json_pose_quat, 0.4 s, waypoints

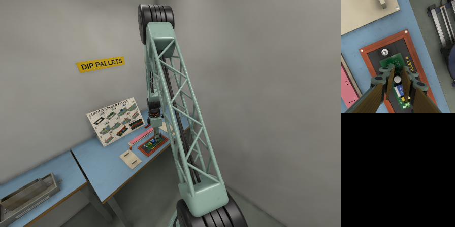R 616 -332 52, 0 0 -100, -87 50 0, 19. Base. Camera 38 144 803, 55 -62 -56, -75 -66 0
{"arm": {"position": [0.616, -0.332, 0.052], "rotation": [0.002, 0.499, -0.866, -0.001], "gripper": 0.019}, "base": [0.000, 0.000, 0.000]}

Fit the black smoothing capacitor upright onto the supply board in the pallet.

{"arm": {"position": [0.616, -0.332, 0.050], "gripper": 0.016}}
